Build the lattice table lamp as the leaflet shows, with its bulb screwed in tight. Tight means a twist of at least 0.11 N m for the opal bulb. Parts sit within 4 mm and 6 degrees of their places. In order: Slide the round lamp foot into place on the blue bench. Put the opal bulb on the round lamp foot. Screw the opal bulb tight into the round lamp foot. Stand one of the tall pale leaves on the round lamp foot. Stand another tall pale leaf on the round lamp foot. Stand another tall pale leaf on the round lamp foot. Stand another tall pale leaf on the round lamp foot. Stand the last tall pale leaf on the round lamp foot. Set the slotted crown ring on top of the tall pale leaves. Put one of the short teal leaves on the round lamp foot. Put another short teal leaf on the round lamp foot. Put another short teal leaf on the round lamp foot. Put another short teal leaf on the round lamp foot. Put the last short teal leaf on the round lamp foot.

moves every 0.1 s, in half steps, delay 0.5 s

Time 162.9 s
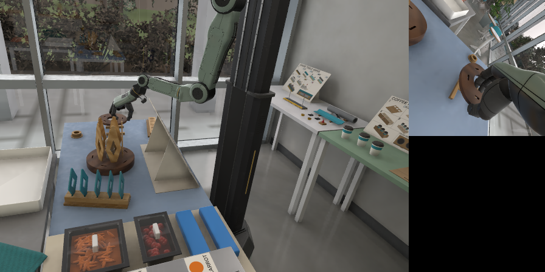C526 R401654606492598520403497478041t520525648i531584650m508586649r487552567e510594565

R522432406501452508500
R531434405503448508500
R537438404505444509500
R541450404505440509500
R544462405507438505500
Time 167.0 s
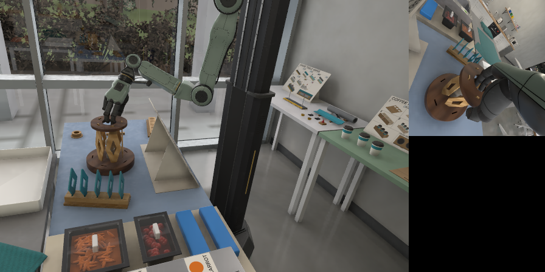C526 R414627539477597503481499402061t519516648i531596650m508596650r487548577e510595559

hold
hold
hold
R500500500
R502496486504502497500t500504500i500496500m500496500
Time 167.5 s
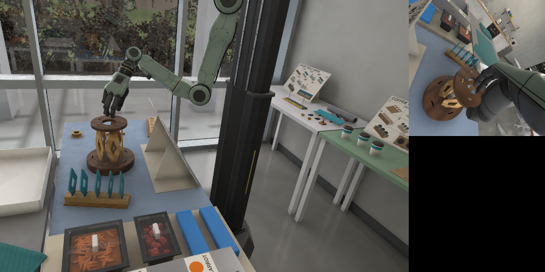C526 R414617539477597503481499402060t519517648i531596650m508596650r487548579e507594559

R507490463511506494500t500507500i500493500m500493500
R512486438519510491500t500510500i500490500m500490500
R516484423521516489500t500511500i500489500m500489500
R517486415522522487500t500510500i500489500m500489500
R517490415522526487500t500509500m500489500
R515496415521528489500t500508500i499495500m500495500
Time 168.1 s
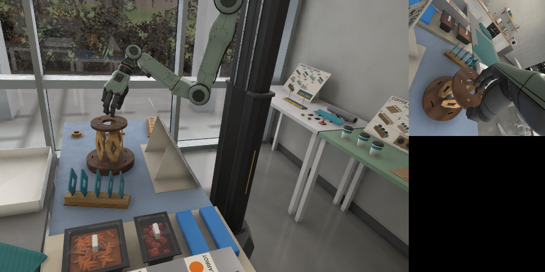C526 R415617537478597506480502402057t519518648i531594650m508594650r487548579e506594558

R513502416521532491500t500502500i500496500m500496500
R512510414523536491500t500503500i500497500
R514516409525540493500t500502499i500497499m500497499
R514522409528542496500t500499500i500499500m500499500
R512526412530542498500t500499500
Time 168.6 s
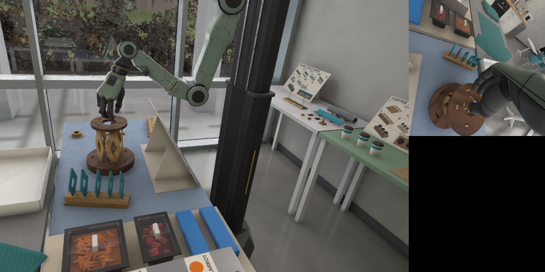C526 R420613516494595530463526411026t519533649i531579650m508577650r487548579e500592549

R514524413529540504500t500505499i499498499m500498499r500500499
R519520415528536512500t500500501i500501500m500501500r500500501
R521516418527532519500t500501500i500501500
R524510422524526525500t500499501r500500501
R526506424522522529500
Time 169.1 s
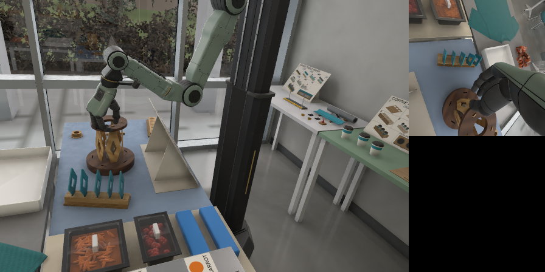C526 R424617492516584552436549440020t519536648i531575650m508574650r487548579e492586530

R530500427519518534500
R533496429515514536500
R533494431513510537500
R535490431511506539500
R537486430510502541500
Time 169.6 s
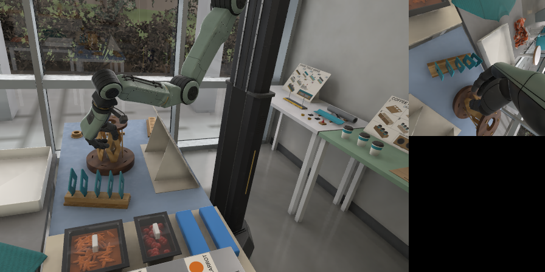C526 R429621472524572565417550475019t519537649i531575650m508575650r487548580e490578512

R535486443507500535500
R527488458504498528500
R515492478500496516500
hold
hold
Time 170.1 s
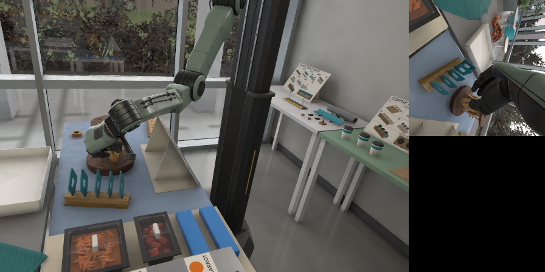C526 R437620453509567574402520494019t519537649i531575650m508575650r487548580e496568493

R498500500
hold
hold
R500506502e500506500
R500518502e500518500
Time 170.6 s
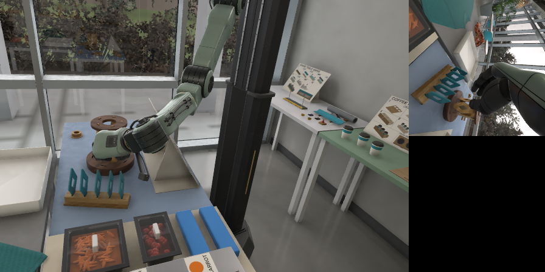C526 R443617443494564576400499493019t519537649i531575650m508575650r487548580e502561485

R500532502e500532498
R500544500e500536498
R500548498e499534496
R500542498e500536498
R500538500e500538500
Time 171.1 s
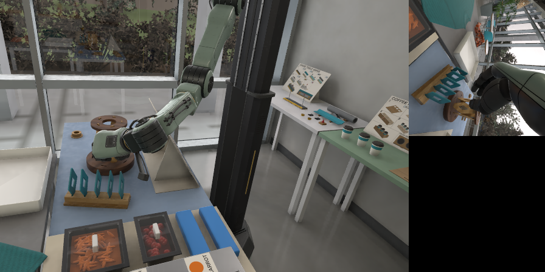C526 R442618443494564576400499493019t519537649i531575650m508575650r487548580e502562484

R500538502e500538500
R500536502e500538500
R500534500e500538500
R500534500e500538500
R500532500e500538500
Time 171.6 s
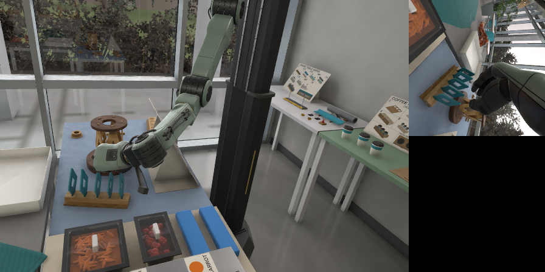C526 R442629443494564576400499493019t519537649i531575650m508575650r487548580e502571484

R500522500e500540502
Re500524502
hold
R500500500
hold
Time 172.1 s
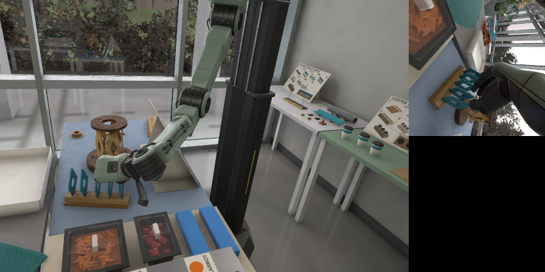C526 R442640443494564576400499493019t519537649i531575650m508575650r487548580e502583484

hold
R499514510
R501530520
R499538524
R499538524
